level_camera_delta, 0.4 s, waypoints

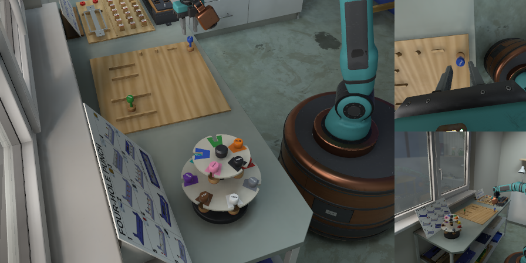R -49 858 1441, 0 100 0, 91 0 42, 37. Camera 956, -2 70 71, 100 2 0

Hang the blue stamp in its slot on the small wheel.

R500530499
